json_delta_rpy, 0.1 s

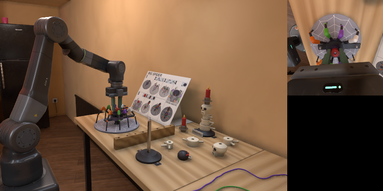R 539 117 97, -1 0 -100, 100 4 -1, 26. Base. Camera 20 -909 427, 55 81 -22, 83 -56 2

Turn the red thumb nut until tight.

{"arm": {"position": {"x": 0.4, "y": 0.0, "z": -0.2}, "rotation": {"roll": 0.0, "pitch": -0.1, "yaw": -11.2}, "grip": 0.00}}
